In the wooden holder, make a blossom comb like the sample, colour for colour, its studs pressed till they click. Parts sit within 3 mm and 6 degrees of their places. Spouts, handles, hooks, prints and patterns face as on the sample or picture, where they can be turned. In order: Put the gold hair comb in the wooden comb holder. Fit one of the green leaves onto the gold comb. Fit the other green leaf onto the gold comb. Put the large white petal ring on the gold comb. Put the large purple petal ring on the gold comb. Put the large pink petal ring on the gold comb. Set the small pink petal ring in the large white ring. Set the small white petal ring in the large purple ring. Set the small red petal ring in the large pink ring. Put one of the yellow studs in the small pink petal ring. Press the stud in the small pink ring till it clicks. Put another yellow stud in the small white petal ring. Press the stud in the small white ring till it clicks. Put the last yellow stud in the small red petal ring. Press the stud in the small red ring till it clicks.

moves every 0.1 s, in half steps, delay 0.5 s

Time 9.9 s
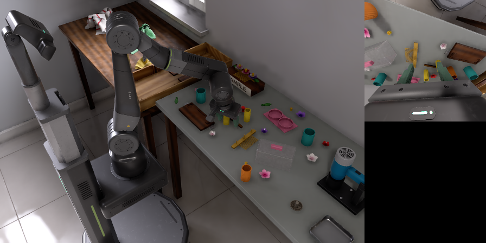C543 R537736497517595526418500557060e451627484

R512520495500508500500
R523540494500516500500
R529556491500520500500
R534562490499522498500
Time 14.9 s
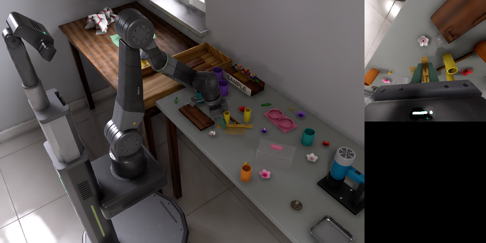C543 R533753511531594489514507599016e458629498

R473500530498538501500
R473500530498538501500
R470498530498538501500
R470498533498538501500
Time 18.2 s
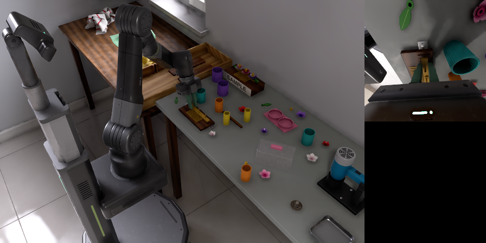C543 R503762551516595474583501556016e454636522

R502502496
R502502496500500500500
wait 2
R500500497500500500510
R500500497500500500508
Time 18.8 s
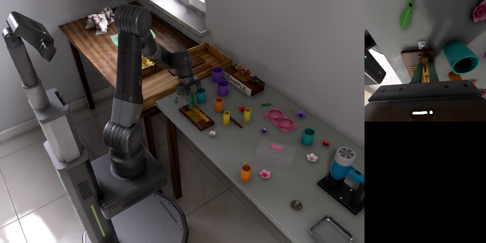C543 R503762551517595475583500556016e454635522

hold
hold
hold
hold
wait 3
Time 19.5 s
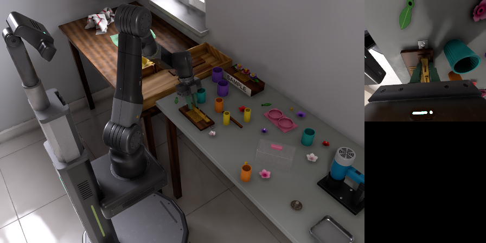C543 R503762550517595475583500556024e454635522

hold
R500498500
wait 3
R499486498
R497470500500500500539
R494446502
R491432505500496500500
R488438510500484500500
R486456514500470500500
R478474521500464500500
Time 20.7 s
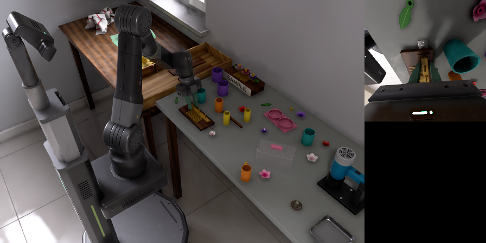C543 R503761550517595474583500556024e454635521

R474484525500464500500
R472496529500466500500
R470504530500466500500
R470512530500464500500
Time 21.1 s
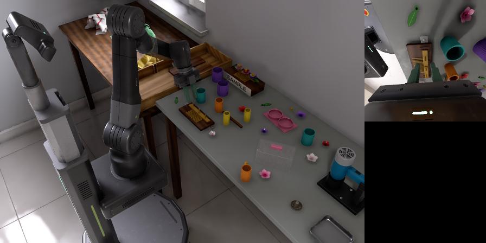C543 R501747553519595476578500563049e447631511

R470516527500464500500
R472520526500466500500
R474522525500466500500
R477526522501464502500
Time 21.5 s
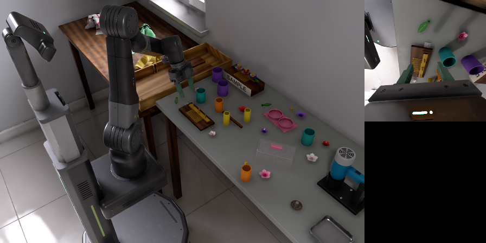C543 R496745558525595482558500581063e444630510

R480530519501464502500
R484532516500468500500
R489532512500472500500
R495526507503480500500
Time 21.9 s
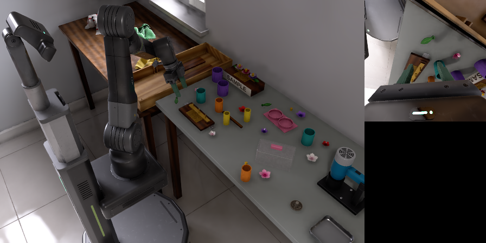C543 R489749565529595489535501594063e441630512

R498520501503490500500
R499512498500496500500
hold
hold
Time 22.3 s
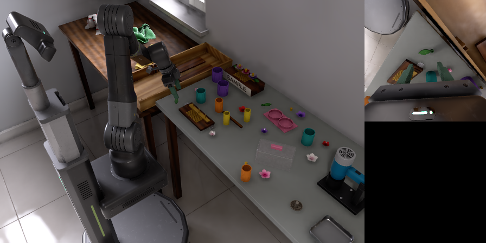C543 R486755568531595495513501599063e441631515

hold
hold
R502504499500502500500
R502512499
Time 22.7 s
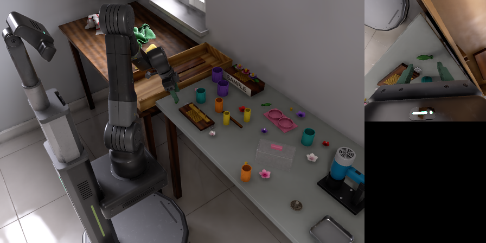C543 R485759570531595499503500600063e441632518

R500522500500504500500
R499528498
R499524498501502502500
R500516497
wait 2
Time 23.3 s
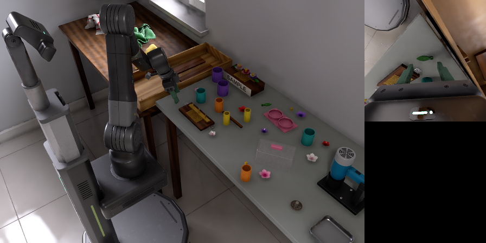C543 R485761570531595498504500600063e442633521

R502500499500500500482
hold
hold
hold
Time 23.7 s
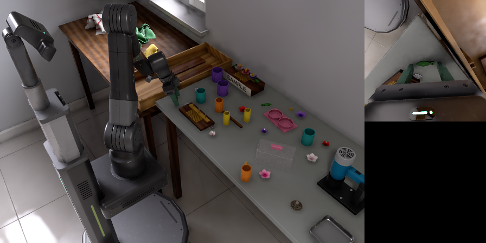C543 R485766570530595498505500600062e443635524

hold
hold
R499500498
R499500498499500498494
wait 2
